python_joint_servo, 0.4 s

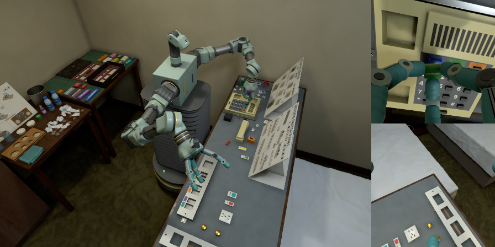R joints 151 83 -111 89 -143 91 -58, 484 -684 436, 76 -43 -49, -64 -63 -44, 142, tips 0 -82 147, 71 41 147, -71 41 147. L joints 96 48 -98 114 -120 103 -15, 451 225 84, 0 1 -100, 66 -76 0, 14, tips 0 17 146, 16 -9 146, -8 -5 142. Torso joints 295. Base. Camera 641 -1115 1182, -33 62 -71, 91 41 -6
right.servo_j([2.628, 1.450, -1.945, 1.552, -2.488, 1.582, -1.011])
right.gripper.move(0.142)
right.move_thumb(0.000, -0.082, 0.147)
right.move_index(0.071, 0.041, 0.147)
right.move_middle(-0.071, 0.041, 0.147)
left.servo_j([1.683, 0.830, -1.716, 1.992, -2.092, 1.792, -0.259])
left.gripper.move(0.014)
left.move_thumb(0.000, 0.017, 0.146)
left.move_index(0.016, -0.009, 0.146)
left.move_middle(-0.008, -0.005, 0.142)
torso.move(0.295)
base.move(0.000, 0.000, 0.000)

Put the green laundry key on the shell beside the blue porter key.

right.servo_j([2.636, 1.438, -1.941, 1.541, -2.487, 1.593, -1.021])
left.servo_j([1.677, 0.736, -1.761, 2.028, -2.075, 1.713, -0.288])
left.gripper.move(0.000)
left.move_thumb(0.000, 0.010, 0.143)
left.move_index(0.009, -0.001, 0.142)
left.move_middle(-0.007, -0.005, 0.142)
torso.move(0.289)
